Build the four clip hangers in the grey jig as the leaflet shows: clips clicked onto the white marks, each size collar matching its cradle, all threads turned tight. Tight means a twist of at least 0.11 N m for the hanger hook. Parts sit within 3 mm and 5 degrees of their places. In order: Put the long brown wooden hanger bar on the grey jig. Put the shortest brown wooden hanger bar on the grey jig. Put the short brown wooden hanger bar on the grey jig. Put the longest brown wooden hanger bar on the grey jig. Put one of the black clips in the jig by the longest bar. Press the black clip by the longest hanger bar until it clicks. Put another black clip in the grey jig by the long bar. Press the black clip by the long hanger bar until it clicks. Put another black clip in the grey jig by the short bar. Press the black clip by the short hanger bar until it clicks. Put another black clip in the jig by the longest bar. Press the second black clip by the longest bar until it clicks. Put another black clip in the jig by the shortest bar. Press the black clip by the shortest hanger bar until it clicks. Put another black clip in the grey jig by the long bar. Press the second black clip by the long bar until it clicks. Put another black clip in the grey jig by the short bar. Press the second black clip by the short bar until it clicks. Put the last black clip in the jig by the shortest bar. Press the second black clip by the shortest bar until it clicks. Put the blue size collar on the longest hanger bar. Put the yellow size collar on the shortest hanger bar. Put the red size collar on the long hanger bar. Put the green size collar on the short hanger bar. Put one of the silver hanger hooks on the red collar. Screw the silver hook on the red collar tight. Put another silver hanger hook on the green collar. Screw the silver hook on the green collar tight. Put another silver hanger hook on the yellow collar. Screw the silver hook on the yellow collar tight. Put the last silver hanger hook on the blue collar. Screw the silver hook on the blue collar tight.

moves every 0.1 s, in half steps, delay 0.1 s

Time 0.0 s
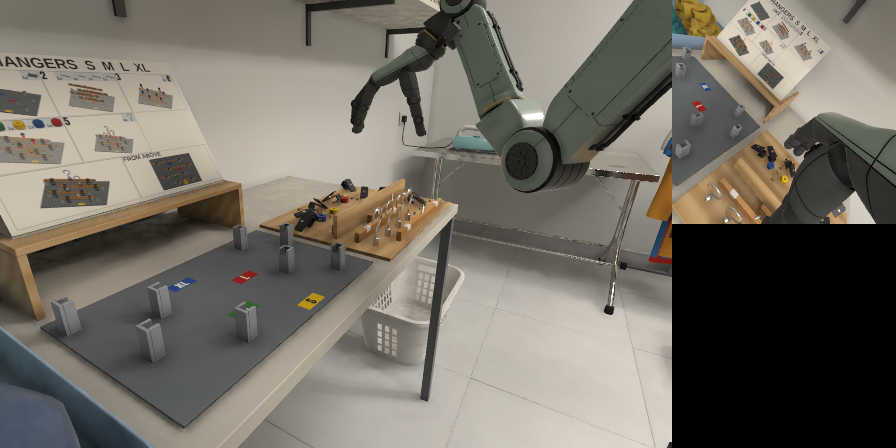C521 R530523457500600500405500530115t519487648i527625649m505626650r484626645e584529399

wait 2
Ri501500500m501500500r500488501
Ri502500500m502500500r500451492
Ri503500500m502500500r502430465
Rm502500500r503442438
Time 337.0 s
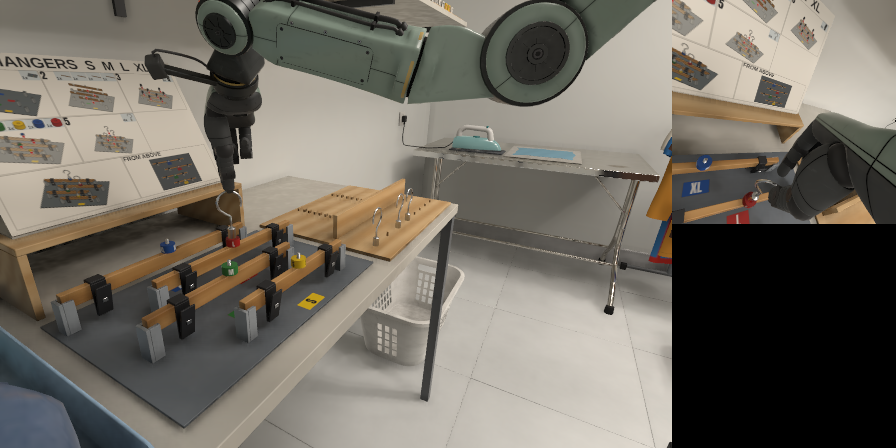C521 R456541408501600500460500592006t519538649i521574650m508552589r487548579e555495365

R498500499500430500500
R500500500500434500500
R500500500497436501500
R500500500497436501500
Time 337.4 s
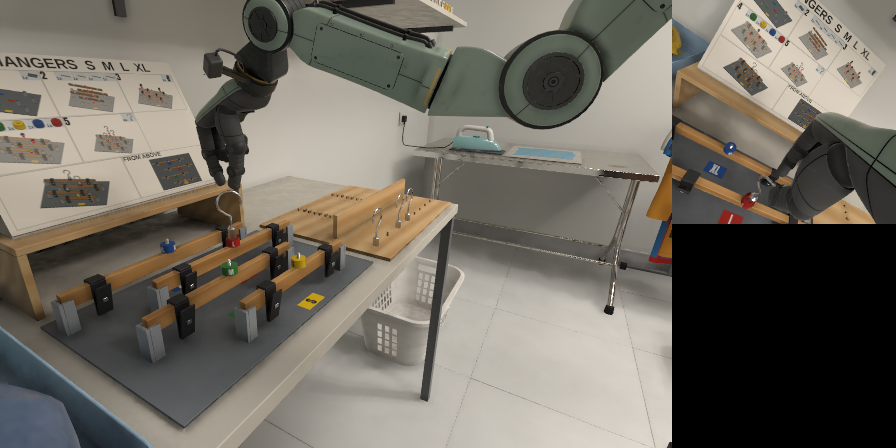C521 R456540408501600501419500559006t519538649i521574650m508552589r487548579e563501370

R499500502497436501500
R499502502497436501500
R500502500498436499500
R500500500498434499500
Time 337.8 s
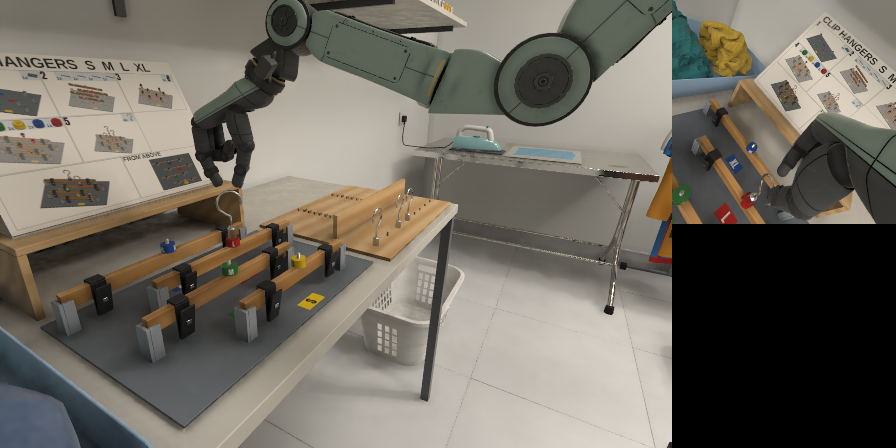C521 R456540408500600501401500514006t519538649i521574650m508552589r487548579e564500376

R498500499496432499500
R500500500496432499500
R499500502498434499500
R500500500498434499500
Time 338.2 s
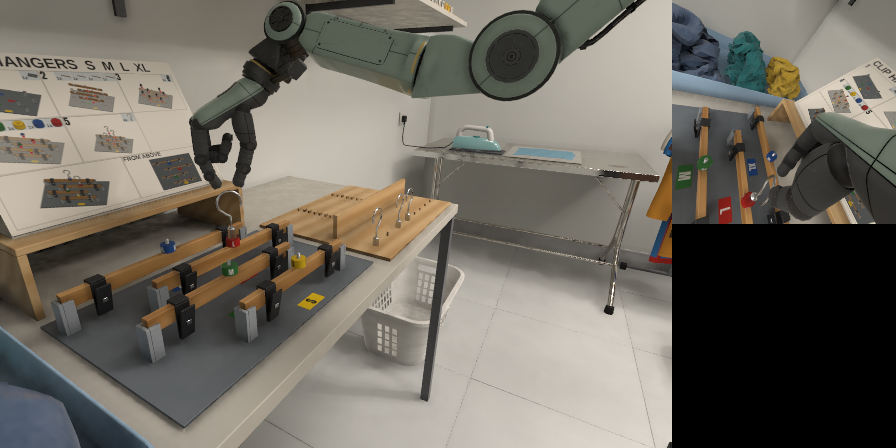C521 R456540408500600501407500464006t519538649i521574650m508552589r487548579e558492385

R503498499503434503500
R503498497508436509500
R506498495512436516500
R507500498514436523500
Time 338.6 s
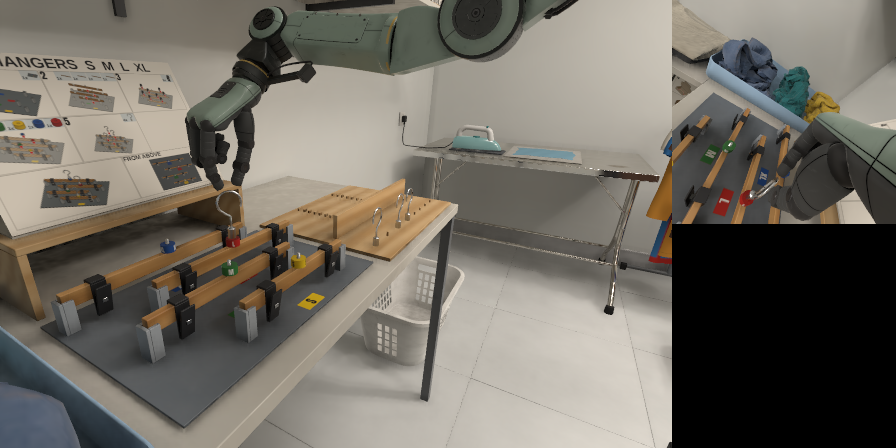C521 R456540408496600504436500423006t519538649i521574650m508552589r487548579e549480392

R509512499513440531500
R508522501512450533500
R504524501503484509500
R496516501493520481500
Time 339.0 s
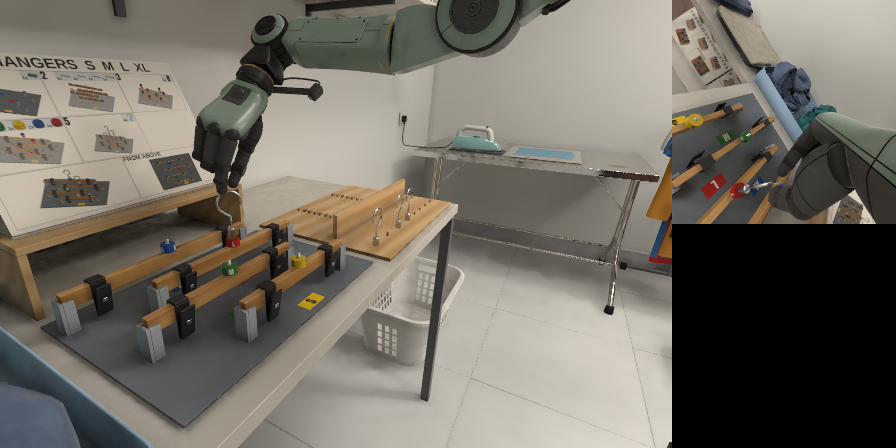C521 R456542408474596507471500404006t519538649i521574650m508552589r487548579e550480393

R492508499490546472500
R494504500489562475500
R496500501486566477500
R495498503483564480500
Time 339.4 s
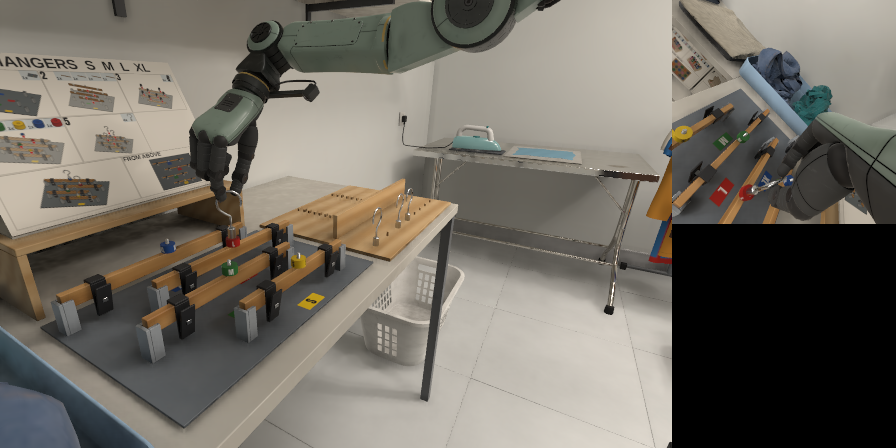C521 R456545408489599507448500415006t519538649i521574650m508552589r487548579e549479392

R497498503489560488500
R499502502497556497500
R501502498500556500500i500500499
R501500496500562500500t501501499
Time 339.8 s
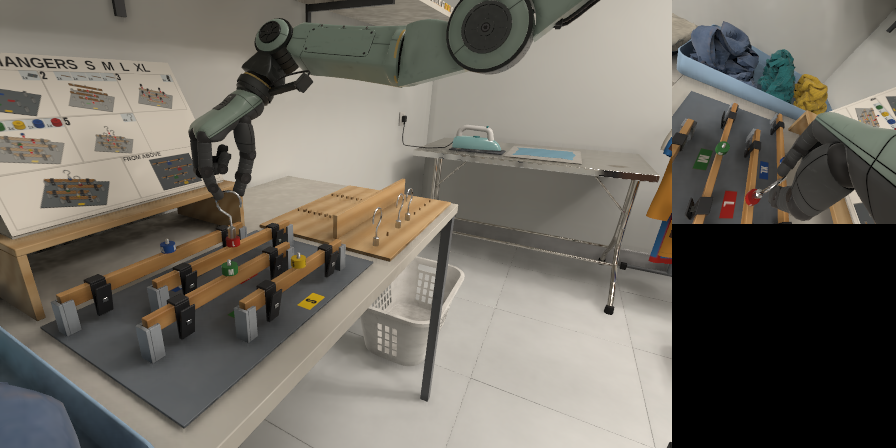C521 R455545408501600500415500447007t519537649i521574651m508552589r487548579e554487388

R501500498501566503500
R500502500501566503500
R500502500500566500500
R500500500501564498500i499500500
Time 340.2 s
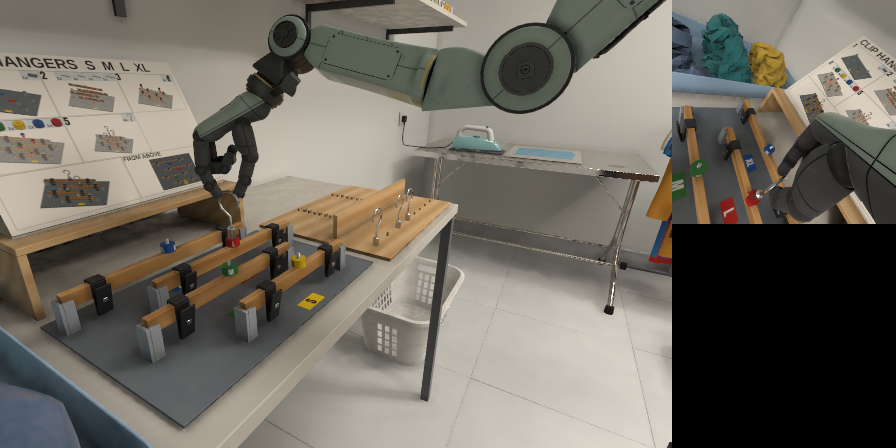C521 R456545408500600500400500493007t519538648i521575650m508552589r487548579e563498380

R500502500503562499500
R500502500502562501500
R501502498502564501500
R501500498503564499500t501501501
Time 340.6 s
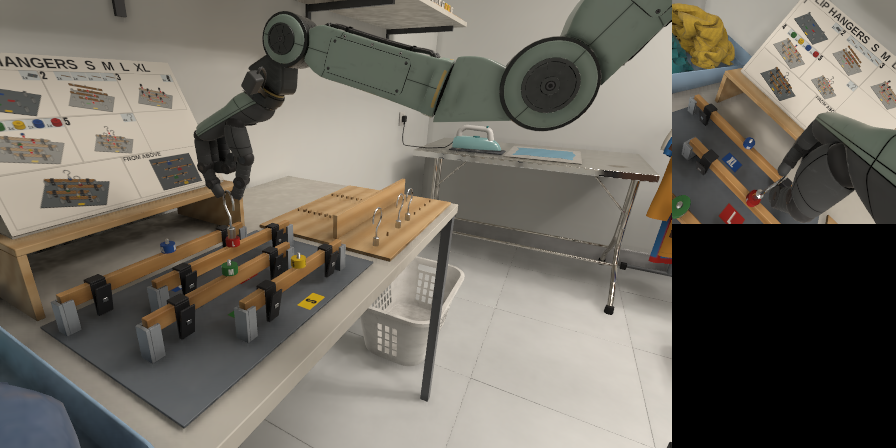C521 R456545408500600499409500541007t519538648i521575650m508552589r487548579e565502372

R500500500503564499500i500499501
R500502500503566499500
R500502500501566498500
R500500500501568498500
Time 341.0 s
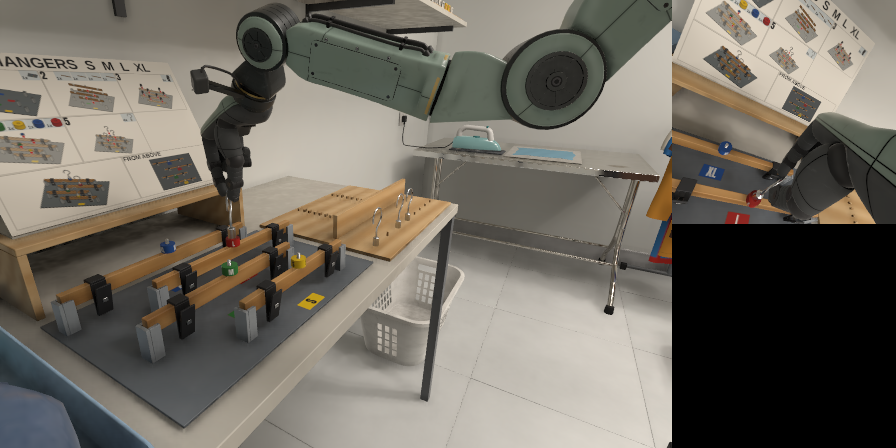C521 R456545408499600499440500580006t520538649i521575651m508552589r487548579e561500367

R500502500501572496500i500499499
R501500498501566496500
R501500498501560496500
R501500498501556503500t500501499
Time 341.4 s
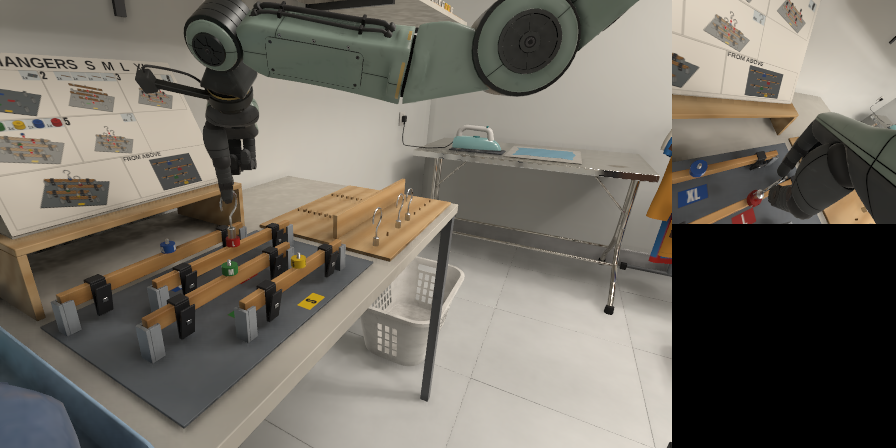C521 R456545408499600500487500599006t520538649i521574650m508552589r487548579e550490365

R505498497503558518500
R508500496506558527500
R507502498507552519500
R503500499503544509500
